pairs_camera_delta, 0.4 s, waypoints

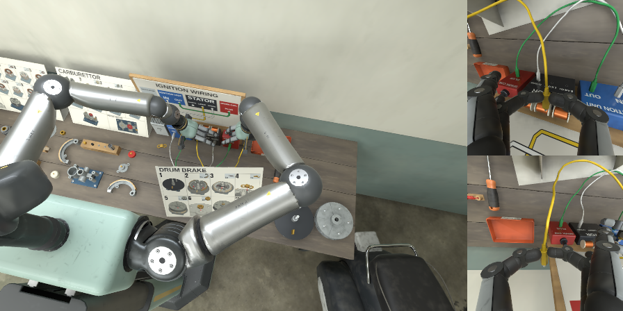R 48 -71 1071, -5 23 97, -100 -6 -3, 7, tips 0 -14 128, 23 88 141, 0 10 131, -23 77 145. L -156 -78 1151, 34 31 89, -91 -12 39, 6, tips 0 14 128, 23 -78 145, 0 -9 130, -23 -77 145. Base. Camera 1208, 0 -38 -93

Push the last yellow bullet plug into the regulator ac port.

R: position x=+0 y=+1 z=+0 rotation rx=+0.1 ry=+0.0 rz=+0.0 grip=-7 thumb thumb_x=+0 thumb_y=+4 thumb_z=-2 index index_x=+0 index_y=+1 index_z=+0 middle middle_x=+0 middle_y=-7 middle_z=-4 ring ring_x=+0 ring_y=+0 ring_z=+0 | L: position x=+10 y=+40 z=+81 rotation rx=-0.5 ry=+1.8 rz=-0.9 grip=-6 thumb thumb_x=+0 thumb_y=-8 thumb_z=-5 index index_x=+0 index_y=+0 index_z=+0 middle middle_x=+0 middle_y=+15 middle_z=-10 ring ring_x=+0 ring_y=+0 ring_z=+0 | base forward=+0 left=+0 turn_left=+0.0
